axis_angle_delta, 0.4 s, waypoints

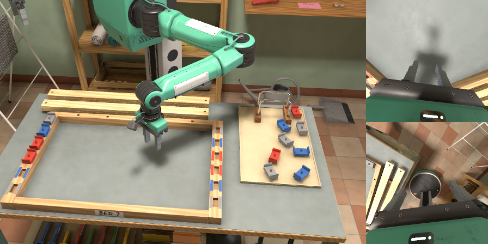R 487 -120 321, 0 0 -100, 0 -100 0, 110. L 340 620 94, 0 -1 -100, 14 -99 1, 45. Base. Camera 825 1452 1012, -45 -61 -65, -80 60 0

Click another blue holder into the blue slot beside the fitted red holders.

right position: 0.0 0.0 0.0; rotation: -0.23 -0.97 0.00 0.1
left position: -12.9 8.9 0.0; rotation: 0.02 0.00 -1.00 14.5
base: 0.0 0.0 0.0
